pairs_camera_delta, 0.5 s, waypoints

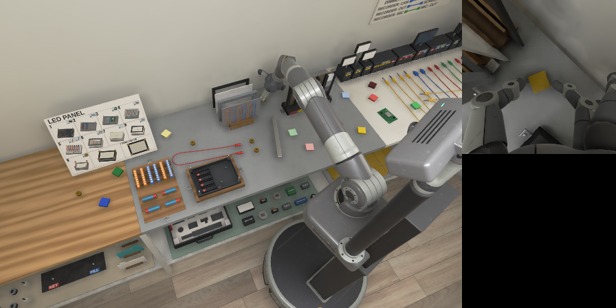R 186 -329 1758, -29 36 89, 50 -73 46, 52, tips 0 -39 176, 30 124 157, 0 37 178, -30 123 158. Base. Camera 1334, 0 -54 -84

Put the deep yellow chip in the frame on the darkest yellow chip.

position x=+0 y=+8 z=+13 rotation rx=+0.2 ry=-0.1 rz=+0.1 grip=-26 thumb thumb_x=+0 thumb_y=+8 thumb_z=+0 index index_x=+0 index_y=+0 index_z=+0 middle middle_x=+0 middle_y=-9 middle_z=+0 ring ring_x=+0 ring_y=+2 ring_z=-1 | base forward=+0 left=+0 turn_left=+0.0
